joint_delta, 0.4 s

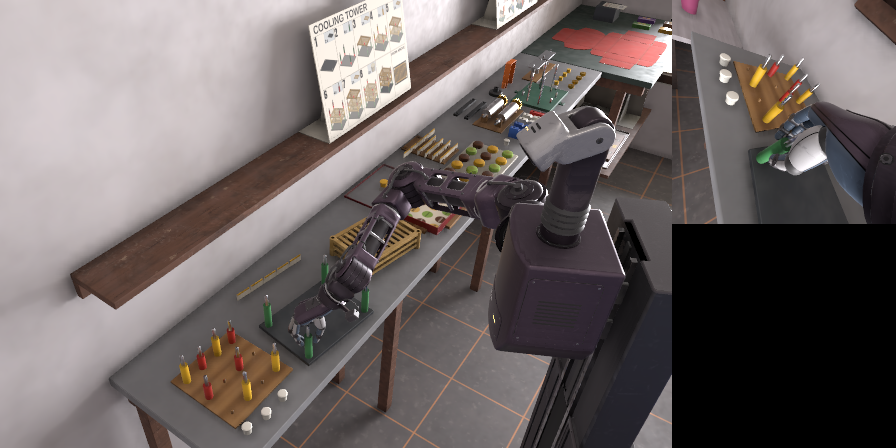R joints 67 46 -100 111 26 -54 77, 485 -103 70, 1 5 -100, 98 21 2, 19, tips 12 23 105, 20 55 105, 5 55 105, -9 36 47, -18 35 43. Torso joints 745. Base. Camera 308 771 1090, 10 -78 -61, -99 -14 1

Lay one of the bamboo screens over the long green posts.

R522513499517528507472521t501488500i500513500m500513500r500499506l500498505 B500500500
